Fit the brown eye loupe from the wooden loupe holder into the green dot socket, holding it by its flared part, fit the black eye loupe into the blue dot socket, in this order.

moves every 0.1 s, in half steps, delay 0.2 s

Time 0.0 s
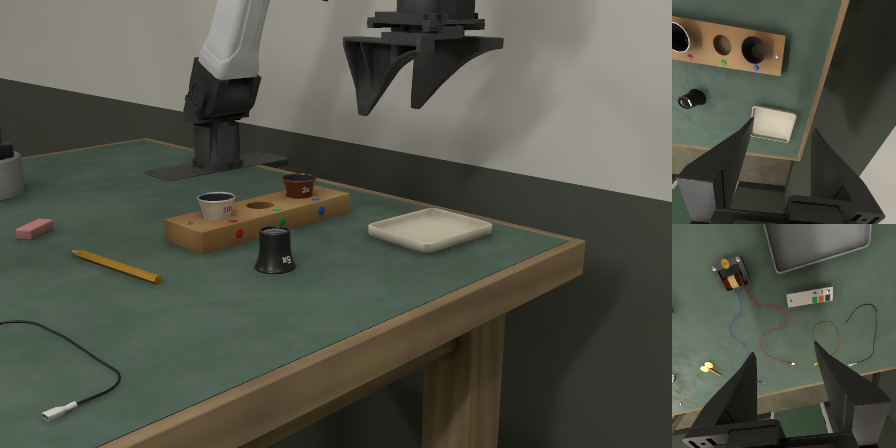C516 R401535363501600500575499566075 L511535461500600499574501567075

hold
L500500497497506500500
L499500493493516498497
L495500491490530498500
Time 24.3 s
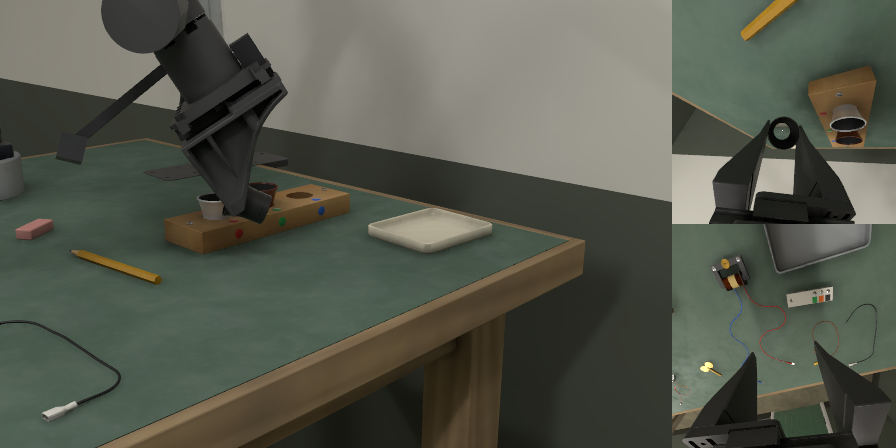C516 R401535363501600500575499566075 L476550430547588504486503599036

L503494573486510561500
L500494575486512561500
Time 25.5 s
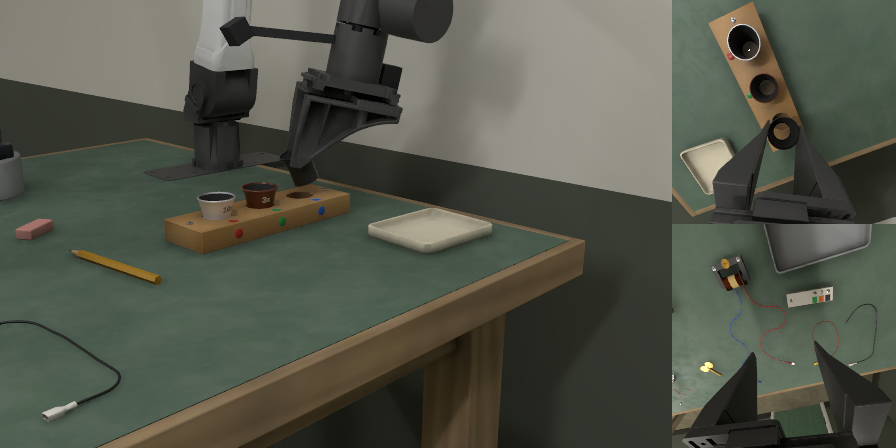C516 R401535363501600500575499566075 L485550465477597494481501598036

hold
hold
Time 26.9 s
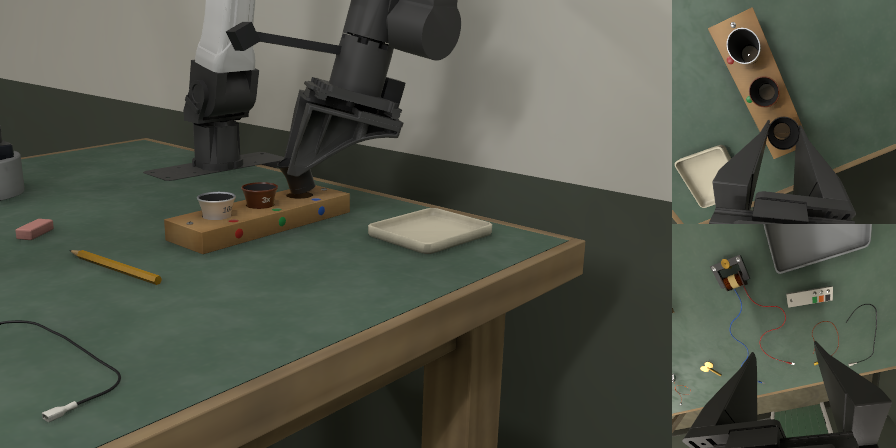C516 R401535363501600500575499566075 L485552463473596494482501598036

L487506490
L484504490495498504500
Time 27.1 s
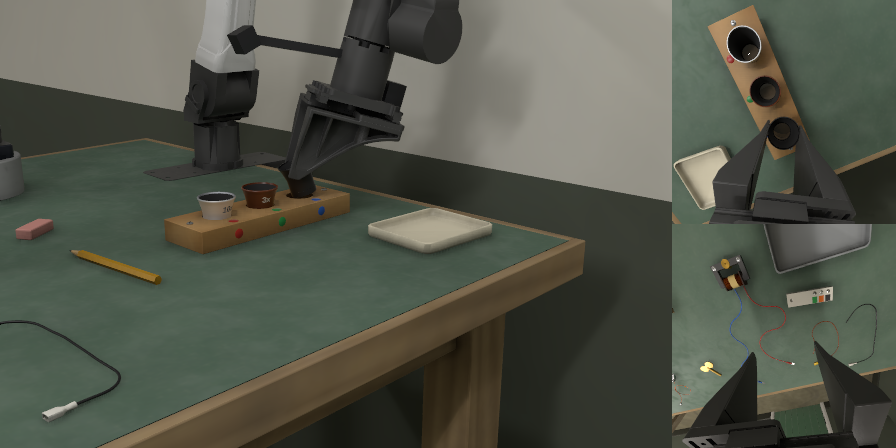C516 R401535363501600500575499566075 L484553463473596494482502598036

L482502491495500507500
L482498497494502518500
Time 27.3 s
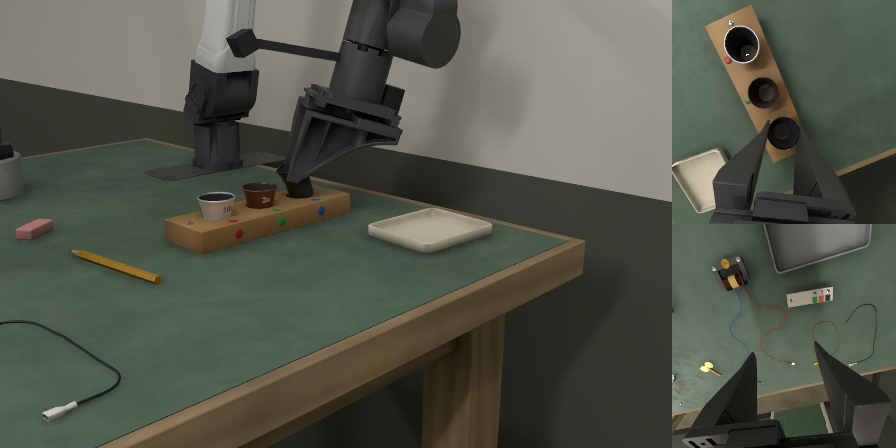C516 R401535363501600500575499566075 L483554463473596494482501598036

L480492501494504531500
L481488502492504543500
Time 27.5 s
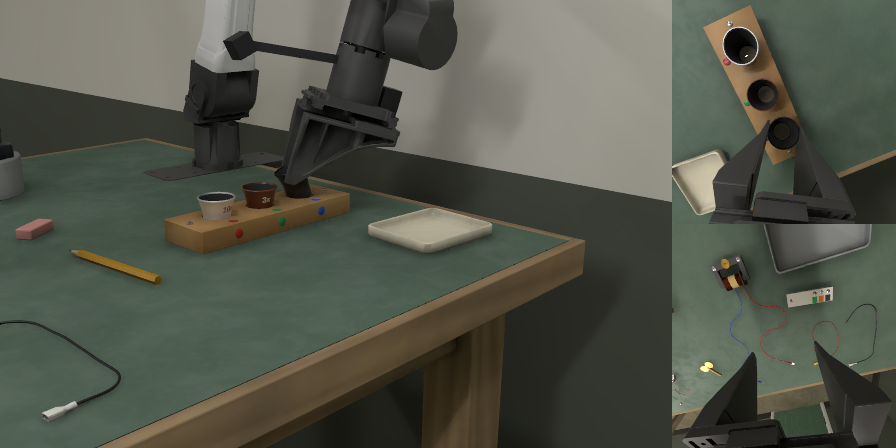C516 R401535363501600500575499566075 L483554463473596494482501598036

L484488503489504550500
L490490503489502550500
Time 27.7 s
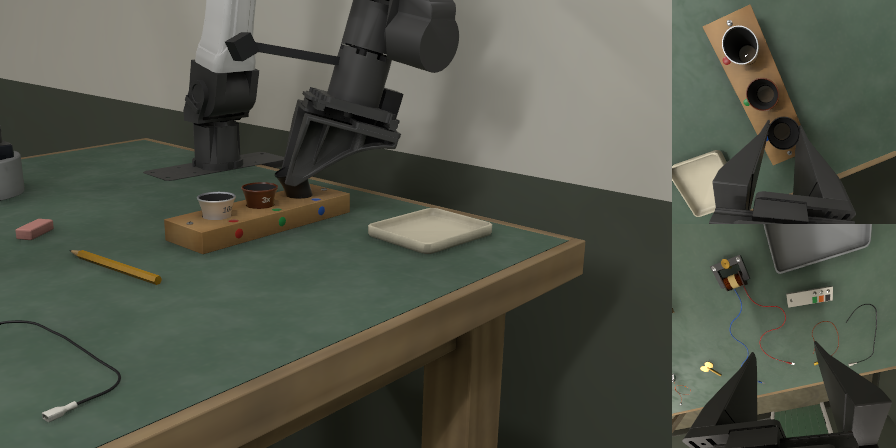C516 R401535363501600500575499566075 L484555463467594493482501598036

L496492501490500544500
L496490501492500535500
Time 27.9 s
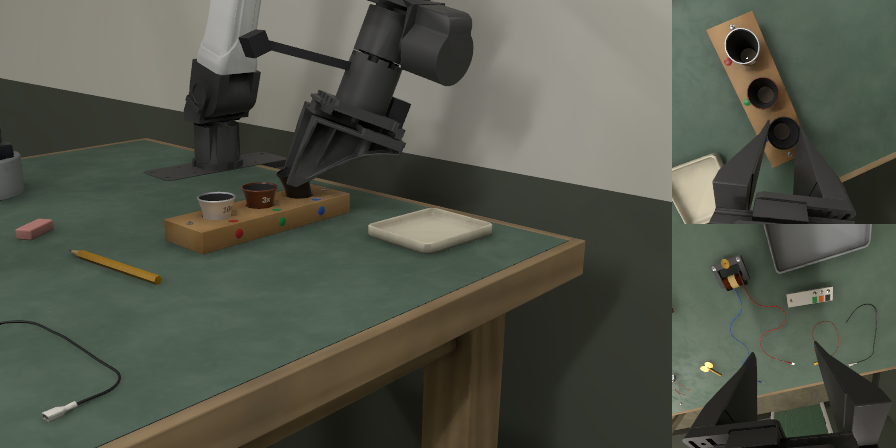C516 R401535363501600500575499566075 L484555464457590492482501598036

hold
hold
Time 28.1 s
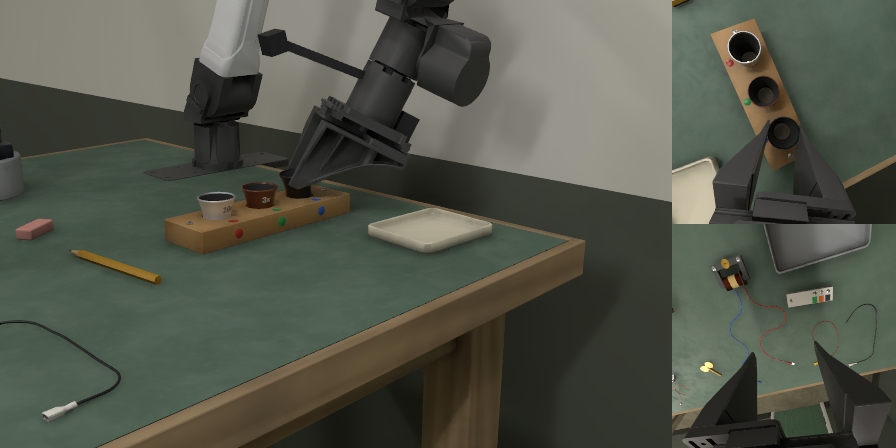C516 R401535363501600500575499566075 L484555464451586490481500598036

hold
L496500498497500505500
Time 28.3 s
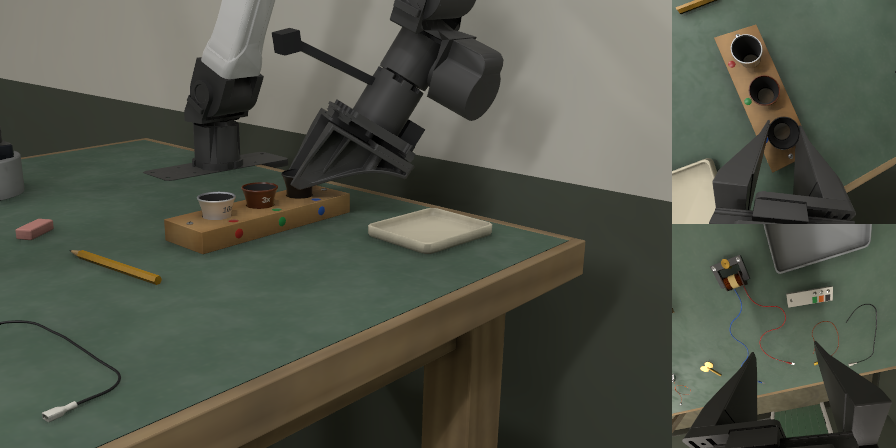C516 R401535363501600500575499566075 L485555464447584489481501598036

L500506497497500503500
L502510496
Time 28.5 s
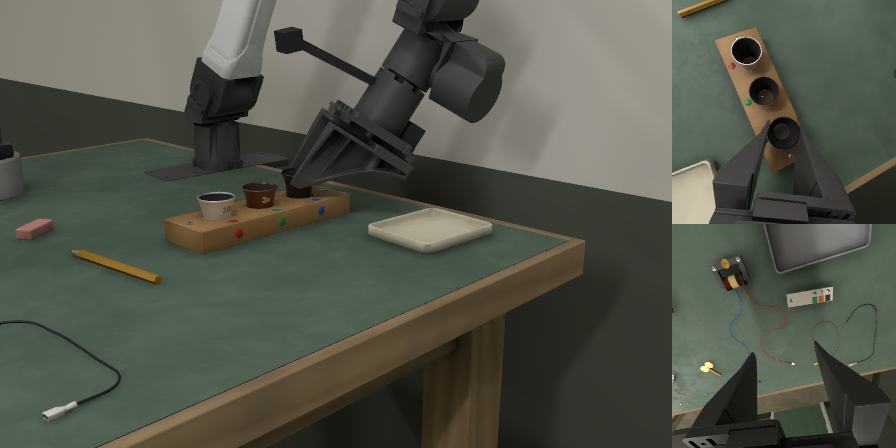C516 R401535363501600500575499566075 L485555464446584489482501598036

L500512497496500501512
hold
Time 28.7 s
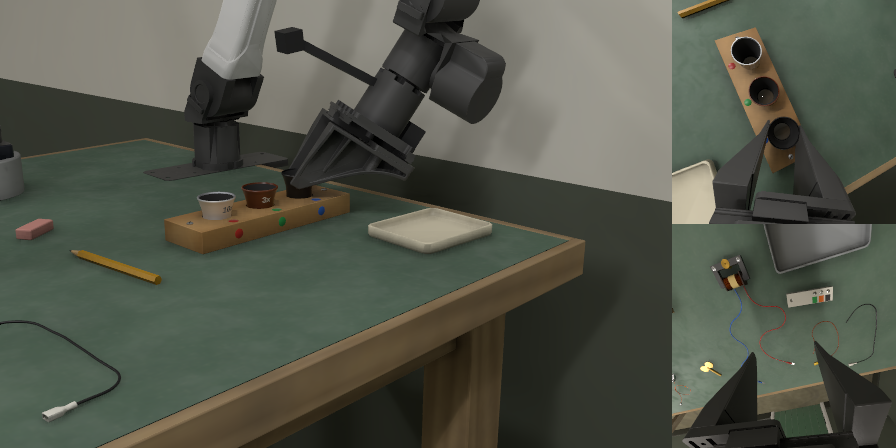C516 R401535363501600500575499566075 L485555464446583489481501598036

hold
hold
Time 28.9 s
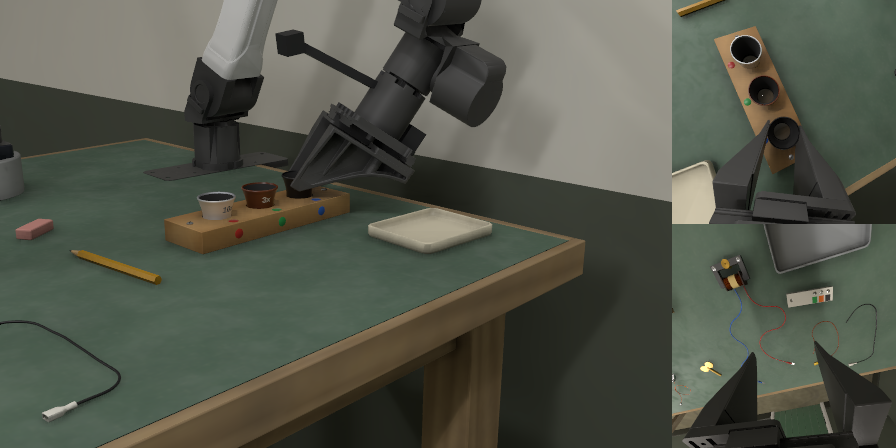C516 R401535363501600500575499566075 L485556464446583489481501598048

L501502494
hold
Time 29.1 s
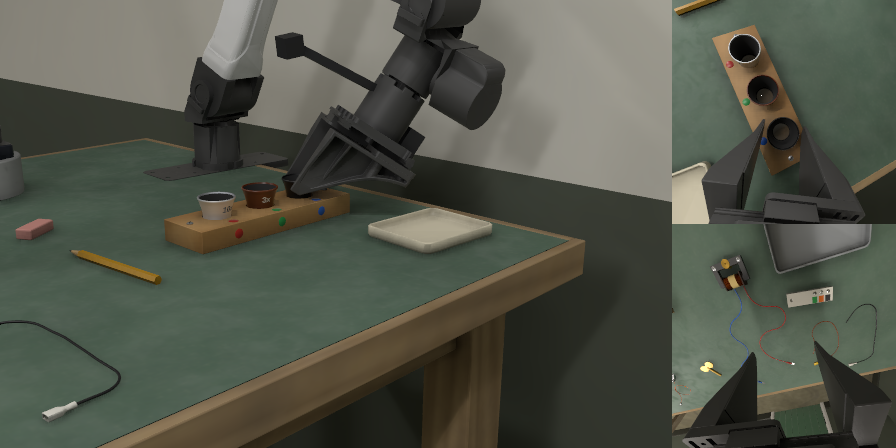C516 R401535363501600500575499566075 L485556464446583489481501598048

hold
L496484501498500504500
L497466505499500506500
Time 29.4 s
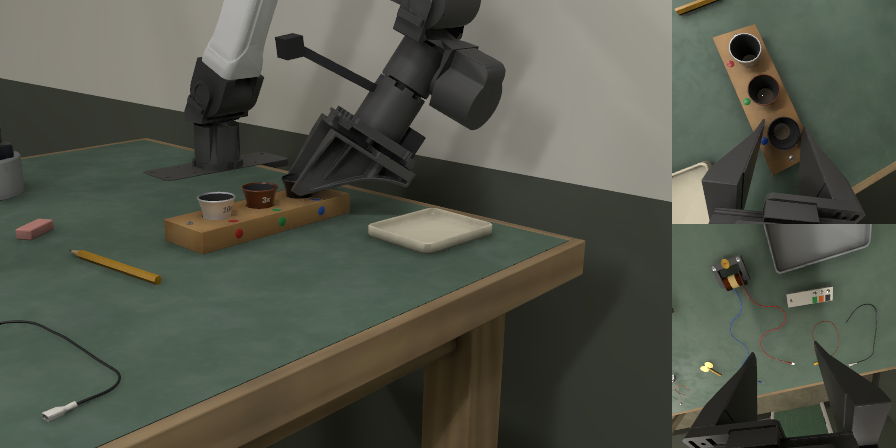C516 R401535363501600500575499566075 L485557464446583488481502598048

L498440507495502504500
L504418507488502502500
L508404509478502495500
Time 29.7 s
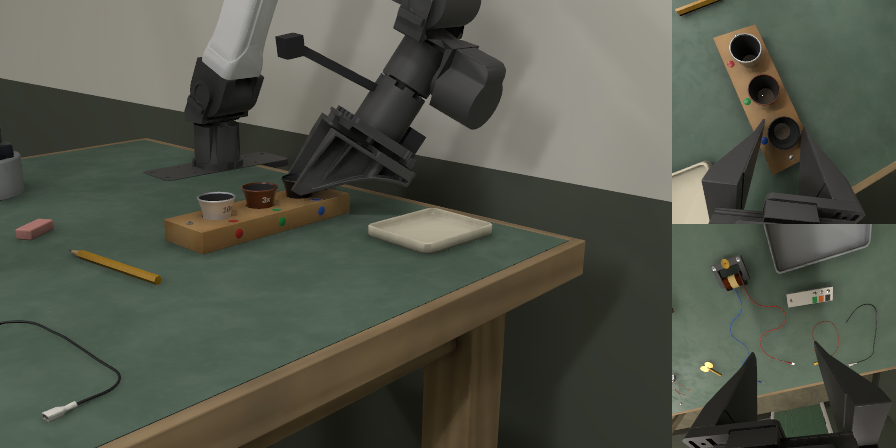C516 R401535363501600500575499566075 L485554464446583488481502598048

L513402513470502491500
L513414513470502491500
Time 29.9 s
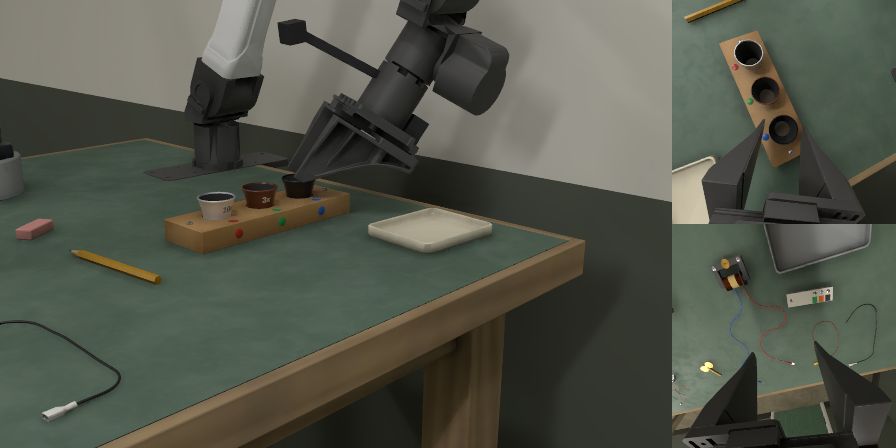C516 R401535363501600500575499566075 L487548464448584485481506598048

L512432511475502492500
L505456506483502496500
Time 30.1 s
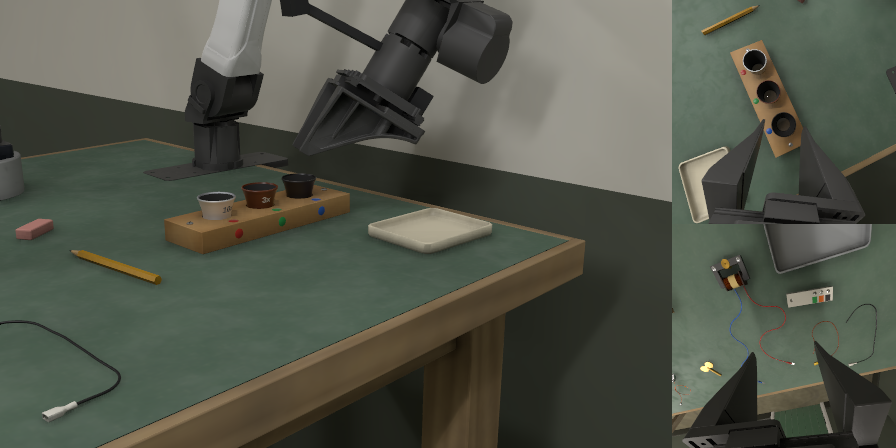C516 R401535363501600500575499566075 L488543465451585480481512597048

hold
L496486501
